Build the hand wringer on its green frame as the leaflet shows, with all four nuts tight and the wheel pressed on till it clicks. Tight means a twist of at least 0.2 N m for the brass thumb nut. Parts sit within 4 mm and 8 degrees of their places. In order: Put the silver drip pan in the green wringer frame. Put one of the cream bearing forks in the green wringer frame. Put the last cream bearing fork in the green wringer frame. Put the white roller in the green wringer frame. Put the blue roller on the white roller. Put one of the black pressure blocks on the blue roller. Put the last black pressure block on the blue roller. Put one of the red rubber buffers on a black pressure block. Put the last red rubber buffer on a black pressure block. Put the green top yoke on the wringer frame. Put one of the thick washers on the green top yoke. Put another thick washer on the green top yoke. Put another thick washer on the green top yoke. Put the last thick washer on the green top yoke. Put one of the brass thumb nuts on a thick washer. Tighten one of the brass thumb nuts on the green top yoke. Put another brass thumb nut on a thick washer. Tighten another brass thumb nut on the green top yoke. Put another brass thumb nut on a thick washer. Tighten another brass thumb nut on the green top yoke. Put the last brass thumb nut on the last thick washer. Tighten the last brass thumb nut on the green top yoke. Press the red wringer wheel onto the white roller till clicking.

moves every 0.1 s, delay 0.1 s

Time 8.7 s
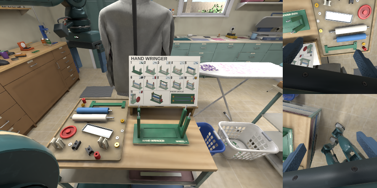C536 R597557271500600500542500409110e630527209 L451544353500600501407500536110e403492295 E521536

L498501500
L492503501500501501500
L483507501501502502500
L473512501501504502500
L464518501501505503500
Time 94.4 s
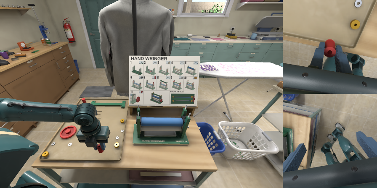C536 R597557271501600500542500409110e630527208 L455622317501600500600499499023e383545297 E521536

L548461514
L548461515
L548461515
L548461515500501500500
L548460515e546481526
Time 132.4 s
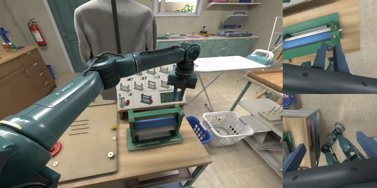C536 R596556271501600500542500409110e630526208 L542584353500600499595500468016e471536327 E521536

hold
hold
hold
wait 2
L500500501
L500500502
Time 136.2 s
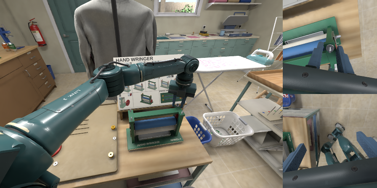C536 R596556271500600500542500409110e630526208 L544596355501600501595500467028e475543326 E521536

L497473500500498500500
L485471497500490500500
L471478494500480500506e468488510
L460488493500473500500e454493510
L454496491500469500500
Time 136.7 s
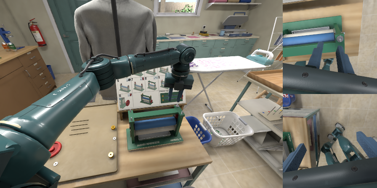C536 R596556271500600500542500409110e630526208 L538585353500600501598500482029e467538328 E521536

L452500490499467500500
L452499490499466500500
L452500490499466501500
L452500491499467501500
L452500491499467500500e454499492
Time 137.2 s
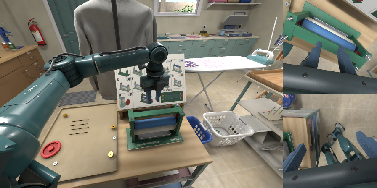C536 R597555271500600500542500409110e630526209 L510583348500600501588499548034e440538331 E521536

L452500490500467500500
L452500490500467500500
L453502490499467500500
L453504491499467500500
L454511491499468501500
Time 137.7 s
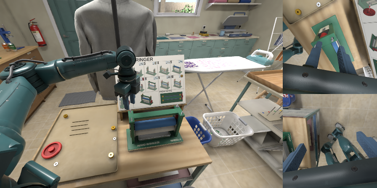C536 R596557271500600500542500409110e630526208 L484585343501600501543499590034e414540324 E521536

L461530492499473501500
L470549494499479500500
L477559496500483500500
L481561496500487500500
L485558496500490500500e492512492
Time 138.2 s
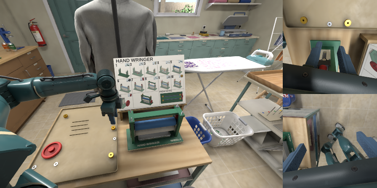C536 R596557271500600500542500409110e630526208 L467604340500600500503500600034e397546312 E521536

L489553498500492500500
L493540499500495500500
L495527498500497500500
L497513499
hold
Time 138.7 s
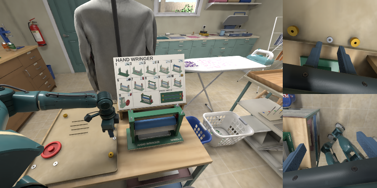C536 R597556271500600501542500409110e630526208 L461628339500600500490500599034e395552310 E521536

hold
hold
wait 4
L501514500
L501527501
L500529501
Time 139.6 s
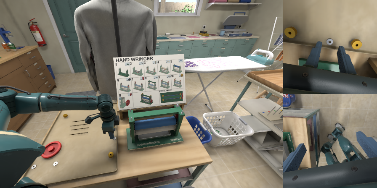C536 R596556271500600500542500409110e630526209 L461633338500600500490500599034e396553310 E521536

L500524501500499499500
L500514499
hold
L500500500
L500500500500500500466
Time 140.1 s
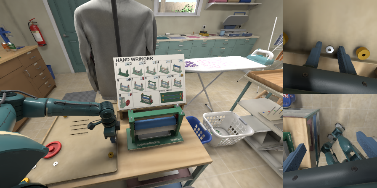C536 R596556271500600500542500409110e630526208 L461641339500600500489500599034e398557311 E521536

hold
hold
hold
hold
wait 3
L500487500
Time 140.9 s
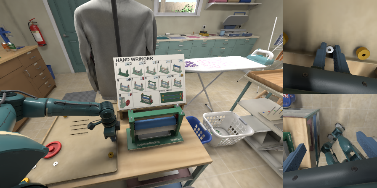C536 R596556271500600500542500409110e630526208 L461641339500600500489500599017e398557311 E521536

L501473500
L503461501500502500500
L505454501500503501500e497482501
L508446500500504501500
L512441500500506500500
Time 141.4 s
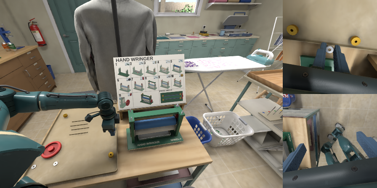C536 R596556271500600500542500409110e630526208 L462625339500600500491500600017e395551310 E521536

L517441501500509500500
L523442501499512501500
L529444501499515501500
L534449502500518500500
L542465503500522500500e537485523
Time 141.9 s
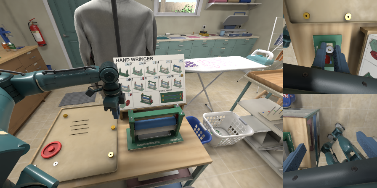C536 R596556271501600500542500409110e630526208 L471596339500600500507500600017e402543316 E521536

L551482503500527500500e547488525
L557493503500530500500
L560498503500531500500
L561500503500531499500
L561501503500531499500
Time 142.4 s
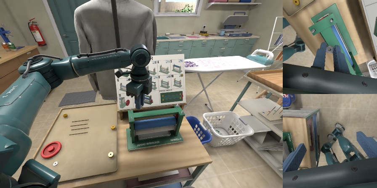C536 R596556271501600500542500409110e630526208 L501583340499600500558501581017e428538328 E521536

L561501503501532499500
L560501503501531499500e557495499
L556502503500529499500
L551502504500527499500
L540503503501521499500
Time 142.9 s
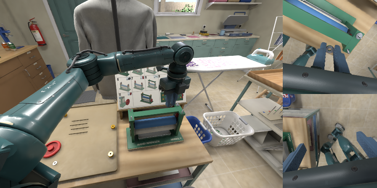C536 R597555271501600500542500409110e630525209 L531582341500600499591501541017e460535330 E521536

L528504502501514499500
L514503502501507499500
hold
L500501501500500500500
hold
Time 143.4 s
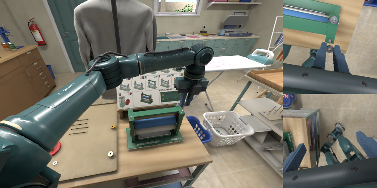C536 R596554271501600500542500409110e630525209 L546583342500600500599500513016e473536326 E521536

L500500500
Re501495497 L500501500e499497500
L500507500500499500500
L500514500
L500516500500499500500
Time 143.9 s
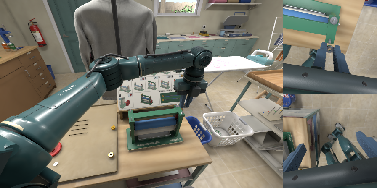C536 R596556271500600501542500409110e630526208 L547586343500600500599500513016e474537326 E521536

L500512501
L500510500
L500508500
L500504500
hold
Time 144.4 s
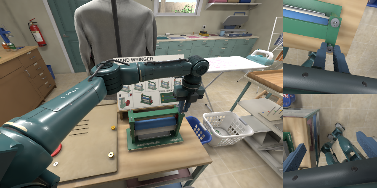C536 R596556271500600500542500409110e630526208 L547593343500600500599500514016e473541327 E521536

hold
L500503500
L500506500
L500508500
L500507500
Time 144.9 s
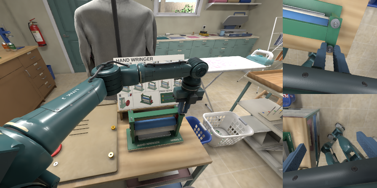C536 R596556271500600500542500409110e630526208 L547595343500600500599500514016e473542327 E521536

L500504500
hold
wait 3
L500501500500500500515
L500501500500500500512
hold
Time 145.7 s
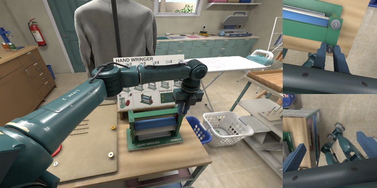C536 R596556271500600500542500409110e630526208 L547596343500600500599500514016e473543327 E521536

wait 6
L500501500
hold
hold
hold
hold
L500487500
L497474499500499500500
L480471495500492500500e477484506
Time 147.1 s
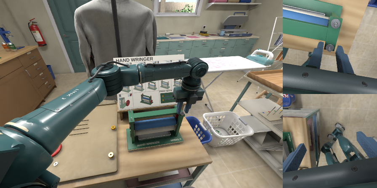C536 R596556271500600500542500409110e630526208 L546592342500600500599500514028e473542326 E521536

L461478491500485500506
L446488488500480500500
L439495486500477500500
L437499484499476500500
L437500484499476501500
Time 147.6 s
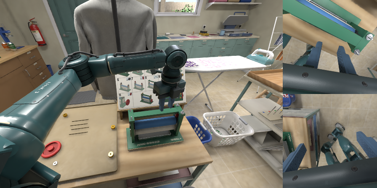C536 R597555271500600501542500409110e630525209 L522583337501600501589499546034e451536331 E521536

L437500484499475501500e438499491
L437501484499475500500
L437503484499476500500
L437507484499476501500
L439513485499477501500
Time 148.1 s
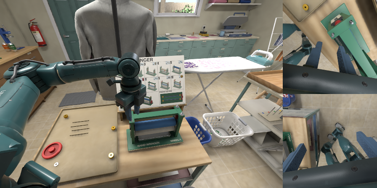C536 R597558271500600500542500409110e630526208 L488586328501600501560499580034e416540324 E521536

L441520485499478501500
L443526486499478501500
L445530486500478500500
L446531486500479500500
L446530486499479500500
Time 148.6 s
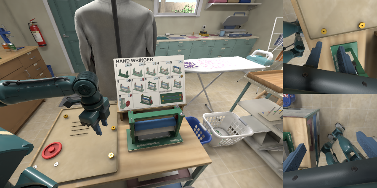C536 R596558271500600500542500409110e630526208 L456599321501600500521499598034e386543301 E521536

L447530486500479500500e471494442
L447531486500479501500e477494443
L446530487500479500500e485492445
L446530488500479500500
L447530487499480500500
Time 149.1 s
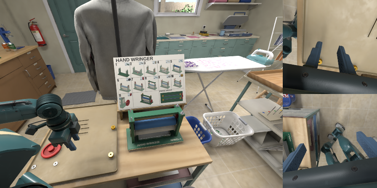C536 R596556271500600501542500409110e630526208 L426614313501600501481500598034e371538269 E521536

L449529488500481500500
L456525489500483501500
L465520491500486501500e500498484
L477513494500491500500
L487507497500495500500
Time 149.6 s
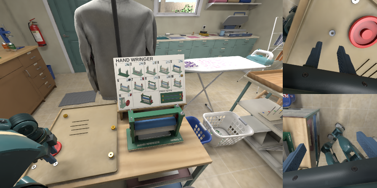C536 R596556271500600500542500409110e630526208 L402628307500600500452500587034e370533253 E521536

L494503498
L498501500
hold
hold
L500513500
L500526499500499500500
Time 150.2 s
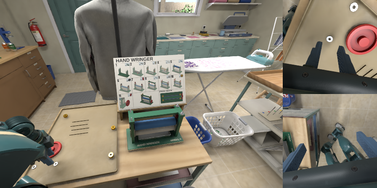C536 R596557271500600500542500409110e630526208 L400630307500600500449500586034e370533252 E521536

L500529499
L499523499
L500513499
hold
L500500500
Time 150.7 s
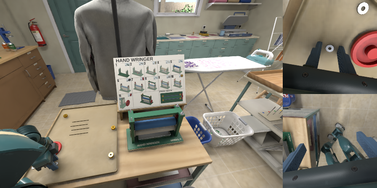C536 R596556271500600500542500409110e630526208 L399642306500600500449500586034e370535260 E521536

L500500500500500500466
hold
hold
hold
hold
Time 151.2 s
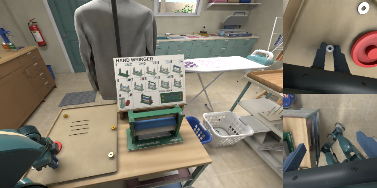C536 R596557271500600500542500409110e630526208 L399642306500600500448500586017e370535261 E521536

hold
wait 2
L500488501
L502476502500502500500e499496482
L513471505500509500500
L525470511500517500500
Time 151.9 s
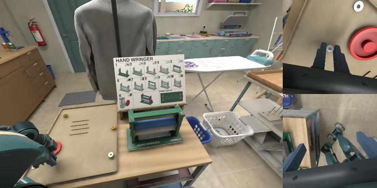C536 R596556271500600500542500409110e630526208 L400636307500600500449500586016e370534257 E521536

L535471516500524500500
L542472519500528500500
L545472520500530500500
L545472520500530500500
L544473520500530500500
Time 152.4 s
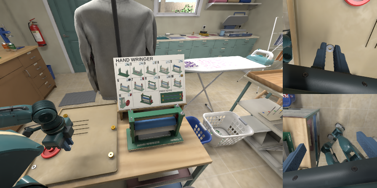C536 R596556271501600500542500409110e630526208 L422619317500600500498500600016e371536266 E521536

L544473519500530499500
L544473520500530499500
L544473520500530500500
L544472520500530500500e525504549
L544472521500529500500
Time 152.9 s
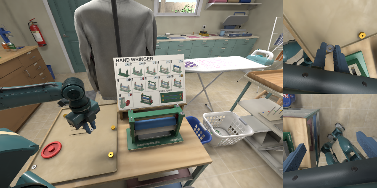C536 R596556271501600500542500409110e630526208 L446603327500600500553500585016e379542290 E521536

L544472521500529500500
L545473520500530500500
L544473520500530500500
L543475519500529500500
L540482518501526499500
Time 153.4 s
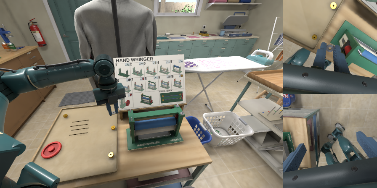C536 R596556271501600500542500409110e630526208 L471588338500600499590501543016e398541313 E521536

L536491516501523499500
L528497513500518500500e525495514
L518501509500513500500
L509501504
L503500501501502499500
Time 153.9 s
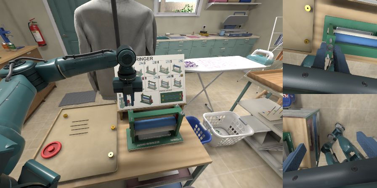C536 R596556271500600500542500409110e630526208 L486584345500600499599501510016e414538324 E521536

L500500500
L499501500500500500500
L499502500
L499507500500499500500
L499513500500498500500
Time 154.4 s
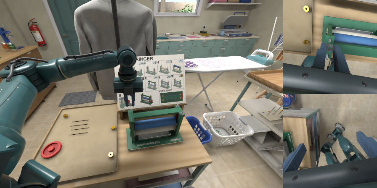C536 R596556271500600500542500409110e630526208 L486585345500600500600500508016e415539324 E521536

L499514500
L499513500
L500510500
L500508499
L500505499
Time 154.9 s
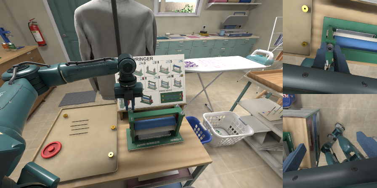C536 R596556271500600500542500409110e630526208 L486591345500600500599500510016e414541324 E521536

L500502500
hold
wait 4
L500503500
L500506500
L500508500
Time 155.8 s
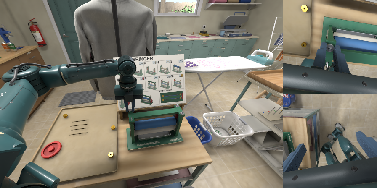C536 R596556271500600500542500409110e630526208 L486594345500600500599500510016e414542324 E521536

L500507500
L500504500
hold
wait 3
L500501500500500500515
L500501500500500500512
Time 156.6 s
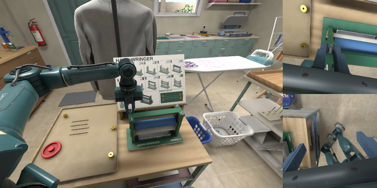C536 R596556271500600500542500409110e630526208 L486596345500600500599500510016e414543324 E521536

hold
hold
hold
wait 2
L500488500
L497475499500498500506
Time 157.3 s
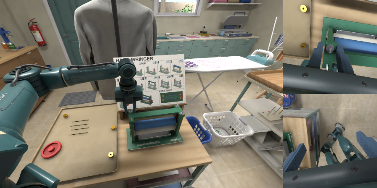C536 R596556271500600500542500409110e630526208 L486595345500600500599500510028e414543323 E521536

L483471494500493500500
L467478487500486500500
L454496483500480500500
L448513480500477500500
L447522479499476500500
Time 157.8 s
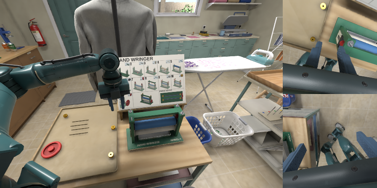C536 R596556271500600500542500409110e630526208 L470587339501600500594499533034e402540317 E521536

L447524479499476501500
L447524480499477501500
L447524480500477500500
L447525480500477500500
L448524480500477500500
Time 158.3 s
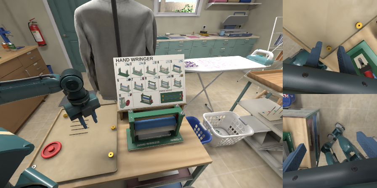C536 R596556271500600500542500409110e630526208 L441600328501600500570499571034e379541290 E521536

L448524480500477500500
L448524480499477500500e487491447
L447524480499477500500e492493450
L448524480500477500500
L448524480500477501500
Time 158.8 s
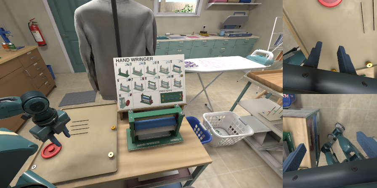C536 R596556271500600500542500409110e630526208 L411614317501600500533500595034e370537261 E521536

L448524480500477501500
L449523481500478500500e502496472
L453521482500479500500e502498477
L462517486500483500500e502500486
L472512490500488500500
